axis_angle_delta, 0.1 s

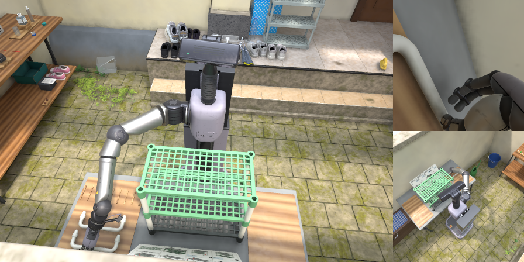R 610 -455 33, 3 -39 -92, 100 -3 5, 14, tips 13 28 103, 19 55 105, 5 55 104, -8 34 54. Base. Camera 973 -3 1196, -67 -3 -74, -7 100 2

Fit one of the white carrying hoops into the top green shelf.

position: 0.0 0.0 -1.3; gripper: 2.6; thumb: -0.1 -0.9 0.2; index: 0.1 0.3 0.0; middle: 0.0 0.4 0.1; ring: 0.0 0.0 0.2
base: 0.0 0.0 0.0
